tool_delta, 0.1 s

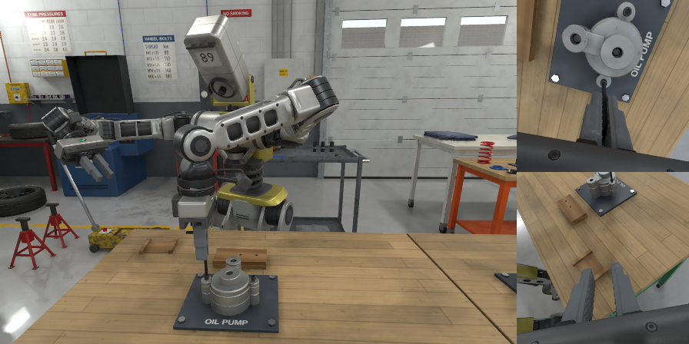R -407 191 714, 68 64 -36, -47 0 -88, 21. L -110 284 485, 0 100 0, 1 0 -100, 5. Base. Camera 404, 0 26 97, 100 1 0

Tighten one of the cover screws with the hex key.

R500500500 L500499501500500519496
